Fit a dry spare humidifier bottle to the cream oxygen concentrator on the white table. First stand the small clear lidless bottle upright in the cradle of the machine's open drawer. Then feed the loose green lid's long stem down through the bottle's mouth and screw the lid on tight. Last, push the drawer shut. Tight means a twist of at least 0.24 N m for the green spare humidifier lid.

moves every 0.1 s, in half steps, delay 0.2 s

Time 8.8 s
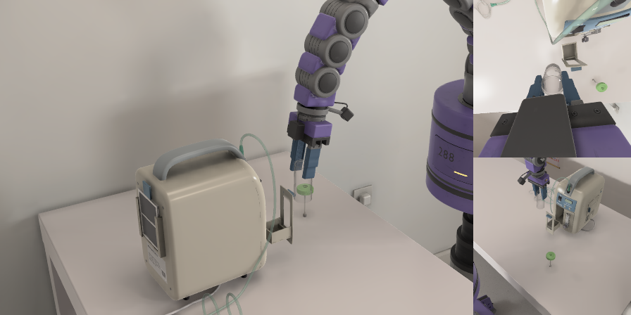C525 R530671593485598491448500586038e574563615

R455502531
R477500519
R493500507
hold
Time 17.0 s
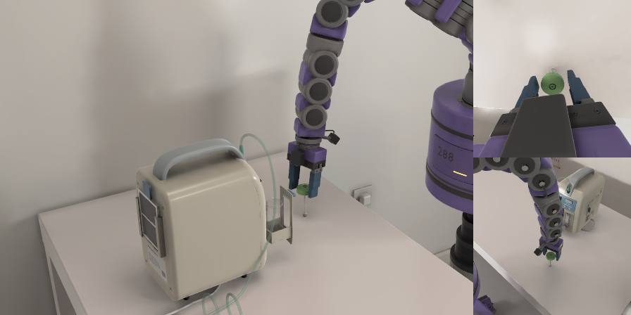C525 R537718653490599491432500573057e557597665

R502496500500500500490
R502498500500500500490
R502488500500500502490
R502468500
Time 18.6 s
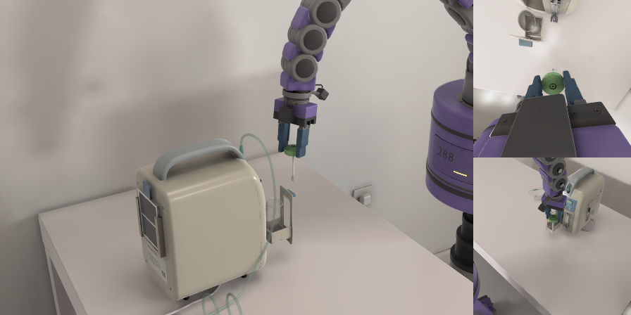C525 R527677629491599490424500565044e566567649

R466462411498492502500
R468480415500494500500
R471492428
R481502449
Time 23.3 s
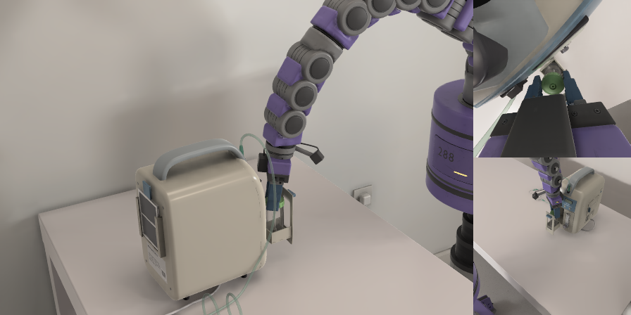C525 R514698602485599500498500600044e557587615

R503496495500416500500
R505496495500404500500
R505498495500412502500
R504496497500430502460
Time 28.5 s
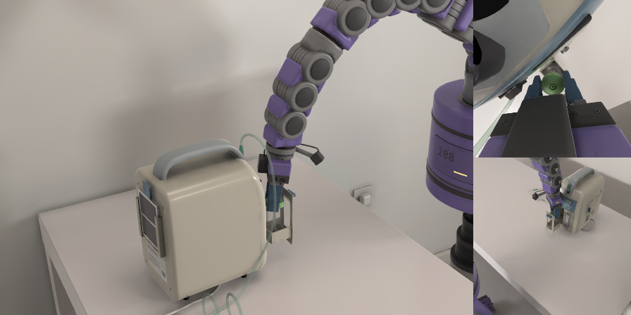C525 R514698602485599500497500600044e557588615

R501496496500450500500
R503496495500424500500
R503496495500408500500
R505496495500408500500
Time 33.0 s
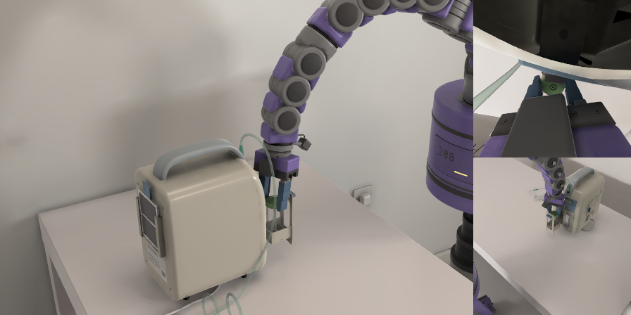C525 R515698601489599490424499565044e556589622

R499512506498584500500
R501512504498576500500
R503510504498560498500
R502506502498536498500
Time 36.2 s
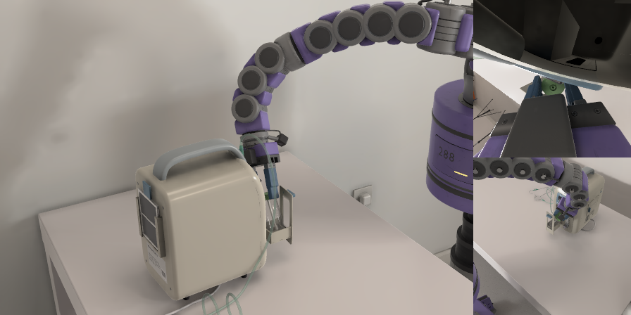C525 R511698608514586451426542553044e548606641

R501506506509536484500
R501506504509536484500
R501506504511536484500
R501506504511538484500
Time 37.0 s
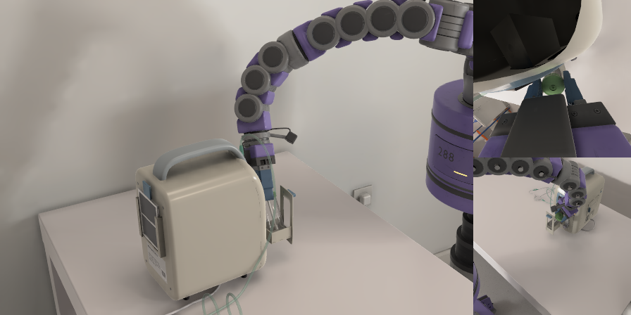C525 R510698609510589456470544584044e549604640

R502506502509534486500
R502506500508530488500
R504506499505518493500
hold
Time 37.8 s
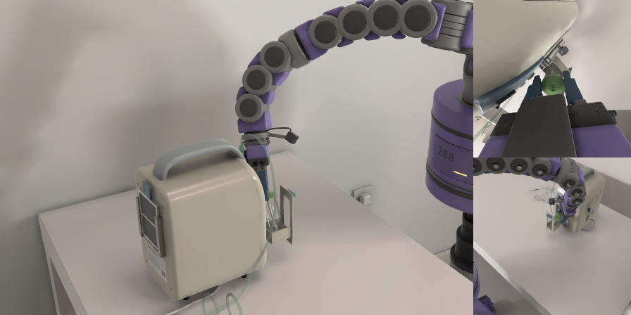C525 R510698610508591460505539592044e550603638

R511496485516474519500
R511496485516472517500
R511496485516472517500
R511498485518474517500
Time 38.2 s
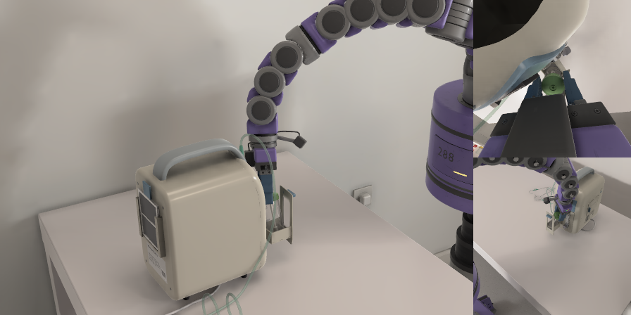C525 R511698607500596474490526596044e553596633

R513498485520478516500
R511498485519480514500
R511498485519482513500
R505498493510490508500
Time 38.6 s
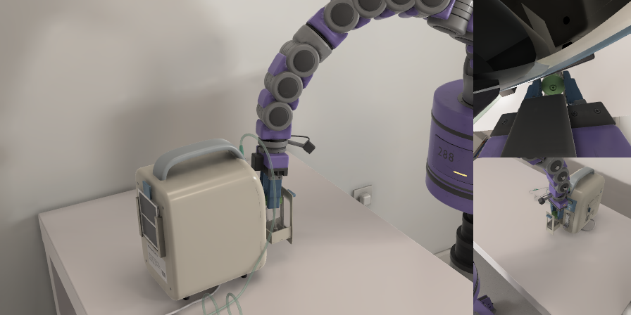C525 R513698604491599487469510594044e556591627

hold
R502496502500500500500
hold
hold
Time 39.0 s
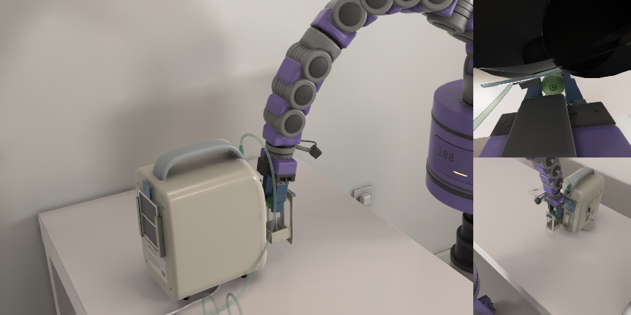C525 R514698602486599494461500592044e557589621

hold
R502498502500500500512
hold
hold
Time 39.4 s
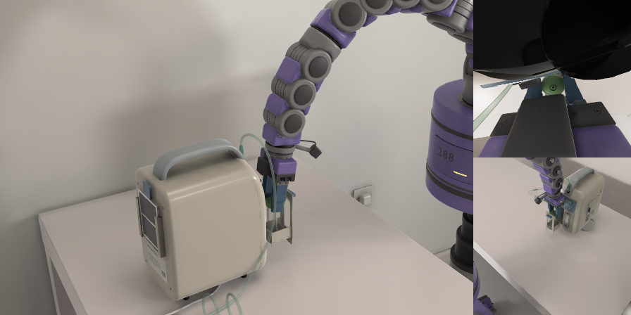C525 R514698602486599494461500592044e557589621

hold
R502496500
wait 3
R502478502
R505460503
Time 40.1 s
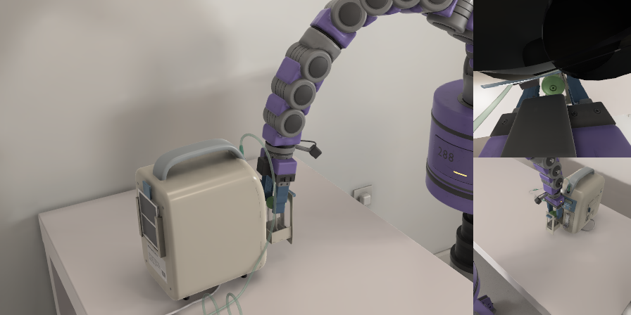C525 R514698602486599494461500592056e557589621

R518450511497496507500
R533456522494492511460
R547472529489490516460
R553492530488488521460
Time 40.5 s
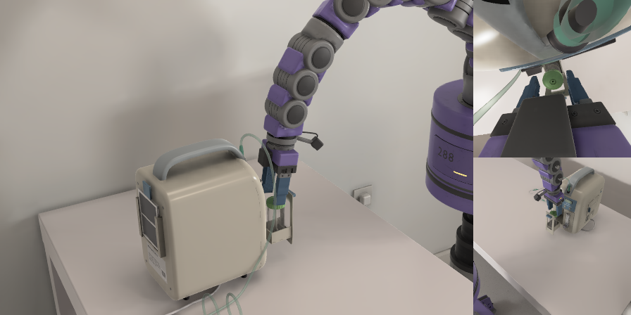C525 R516692602484599494460499592056e560583624

R557508529486486523460
R557518531486486523500
R546530527486490521500
R521542512486496519500
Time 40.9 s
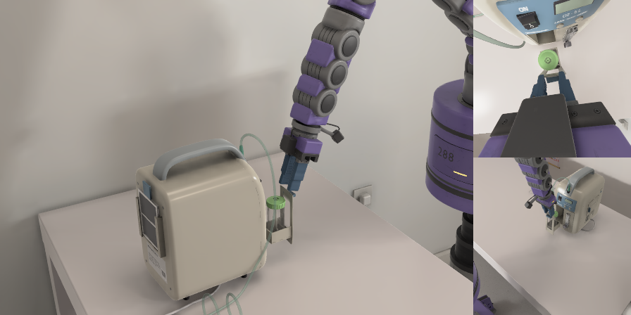C525 R526689608470594485452499588023e567576631

R498542498489498515500
R484526489
R474508485496500503500
R467500478
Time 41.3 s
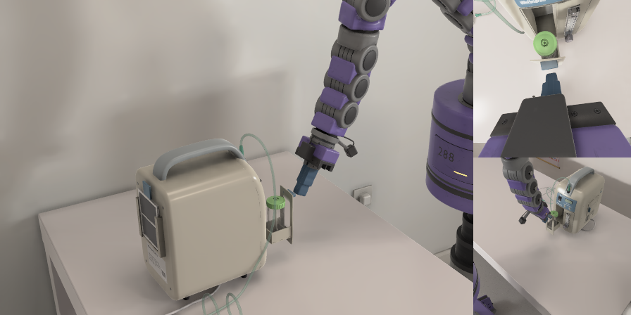C525 R531697611458587475448499586000e570584628

R462498475
R455496470
R453496469
R458496472
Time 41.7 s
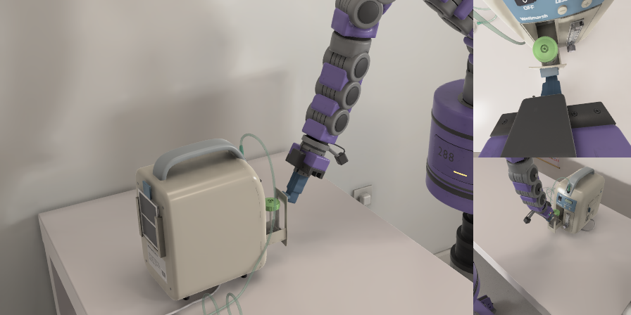C525 R523699607457587474448500586000e566587628

R462494475
R474494481
R483494487
R485494489
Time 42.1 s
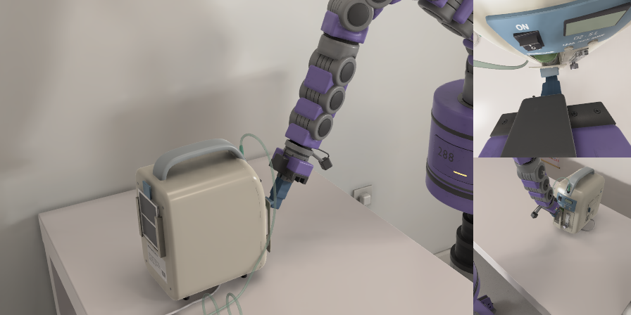C525 R514699601457587474448500586000e561589627

R490496492
hold
hold
R516494507
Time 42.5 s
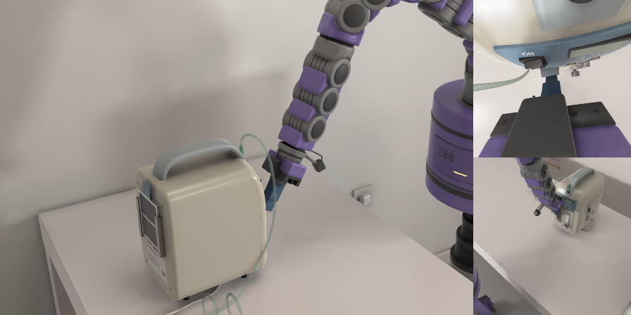C525 R510699599457586474449500586000e560590627

R534490518
R554476534
R563460540500500502540
R569454541500500500540
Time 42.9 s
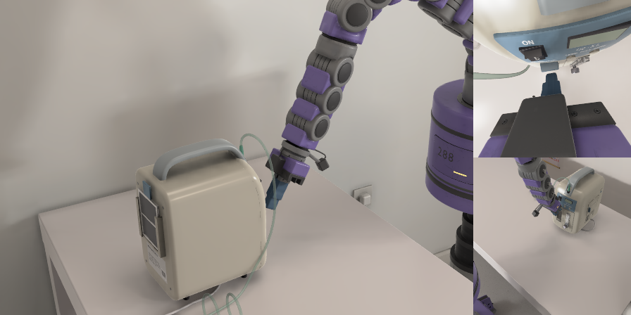C525 R513698601457586474448500586000e562588626

R562452536500500498540
R546462527500500498540
R532474518500498498540
R516486507500498498540
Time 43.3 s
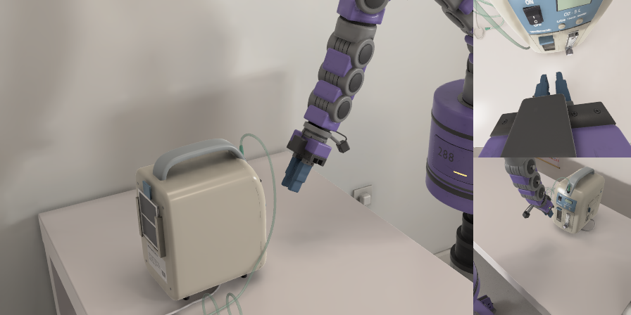C525 R526689609456586474449499586022e571578630

R506494501500500500540e503498495
R502498500500500500540e500502490
R502498500500500500536
hold
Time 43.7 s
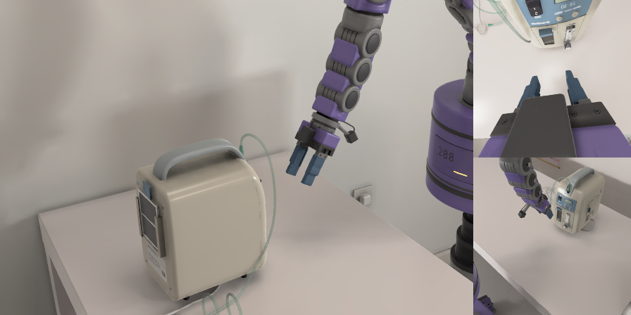C525 R530686611456586474448499586058e574574632

hold
hold
hold
hold
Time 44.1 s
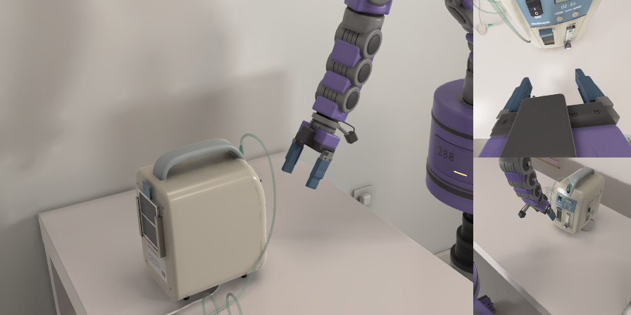C525 R530686611456586474448499586094e574574631

hold
hold
hold
hold
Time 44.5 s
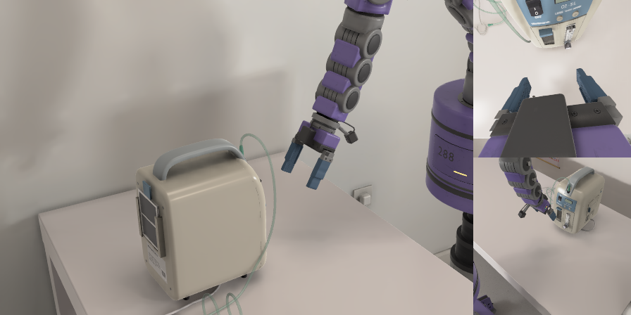C525 R530686611456586474448499586094e574574631

hold
hold
hold
hold
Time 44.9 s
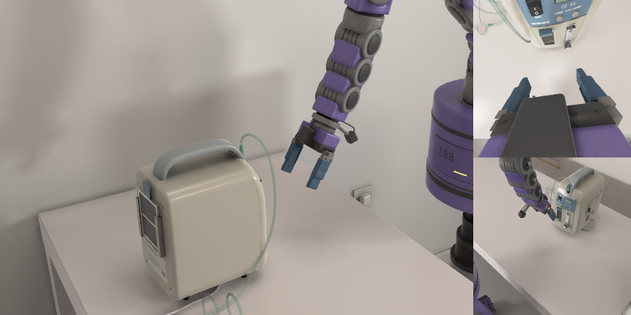C525 R530686611456586474448499586094e574574631

done
